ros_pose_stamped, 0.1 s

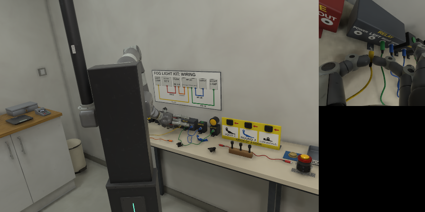R 565 -228 46, 34 -71 -62, -48 -70 53, 4, tips 0 -16 159, 30 97 175, 0 11 160, -30 99 174. Base. Camera -985 -242 733, 95 9 -31, 6 -99 -10
pose: {position: {x: 0.5651, y: -0.2278, z: 0.0461}, orientation: {x: 0.885, y: -0.168, z: 0.256, w: 0.350}}
gripper: {position: 0.0040}
thumb: {thumb_x: 0.0000, thumb_y: -0.0162, thumb_z: 0.1587}
index: {index_x: 0.0303, index_y: 0.0972, index_z: 0.1752}
middle: {middle_x: 0.0000, middle_y: 0.0112, middle_z: 0.1602}
ring: {ring_x: -0.0303, ring_y: 0.0993, ring_z: 0.1744}
base: {forward: 0.0000, left: 0.0000, turn_left: 0.000}

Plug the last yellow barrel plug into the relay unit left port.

pose: {position: {x: 0.5711, y: -0.2340, z: 0.0440}, orientation: {x: 0.884, y: -0.169, z: 0.258, w: 0.350}}
gripper: {position: 0.0003}
thumb: {thumb_x: 0.0000, thumb_y: 0.0008, thumb_z: 0.1473}
index: {index_x: 0.0303, index_y: 0.0947, index_z: 0.1761}
middle: {middle_x: 0.0000, middle_y: -0.0134, middle_z: 0.1429}
ring: {ring_x: -0.0303, ring_y: 0.0964, ring_z: 0.1755}
